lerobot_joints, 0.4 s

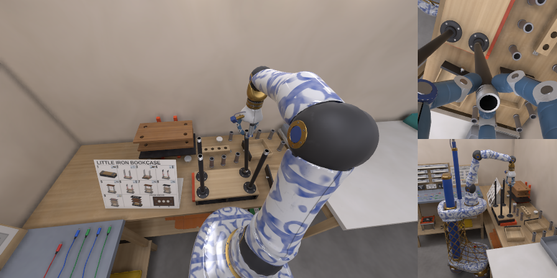R joints 35 10 28 96 -5 75 1, 463 -74 1169, 0 0 -100, 99 -12 0, 14, tips 0 -15 145, 11 7 144, -15 8 145. Torso joints 583. Base. Head -6 46. Camera 21 143 1609, 69 -7 -72, -10 -100 0
{"j1.pos": 35.2, "j2.pos": 10.1, "j3.pos": 28.4, "j4.pos": 96.1, "j5.pos": -4.9, "j6.pos": 75.2, "j7.pos": 1.2, "grip.pos": 10, "thumb_x.pos": 0.0, "thumb_y.pos": -15.1, "thumb_z.pos": 144.6, "index_x.pos": 11.4, "index_y.pos": 7.1, "index_z.pos": 143.9, "middle_x.pos": -14.7, "middle_y.pos": 8.1, "middle_z.pos": 145.5, "t1.pos": 583.0, "forward.pos": 0.0, "left.pos": 0.0, "turn_left.pos": 0.0, "pan.pos": -5.7, "tilt.pos": 45.7}

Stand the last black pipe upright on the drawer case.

{"j1.pos": 34.9, "j2.pos": 10.4, "j3.pos": 28.3, "j4.pos": 96.7, "j5.pos": -5.2, "j6.pos": 74.3, "j7.pos": 1.5, "grip.pos": 17, "thumb_x.pos": -1.0, "thumb_y.pos": 13.0, "thumb_z.pos": 124.9, "index_x.pos": -15.6, "index_y.pos": -13.0, "index_z.pos": 120.9, "middle_x.pos": 22.3, "middle_y.pos": -14.9, "middle_z.pos": 108.5, "t1.pos": 583.1, "forward.pos": 0.2, "left.pos": 0.1, "turn_left.pos": 0.0, "pan.pos": -5.8, "tilt.pos": 45.7}
